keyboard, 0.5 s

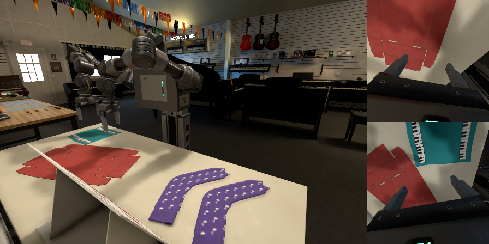R -584 272 1021, 0 100 0, 46 0 89, 110. L -385 285 863, 0 100 0, 22 0 98, 96. Base. Camera 1254, -1 30 95, 100 2 0

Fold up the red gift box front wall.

L> a14 f20 s20 q20 x3
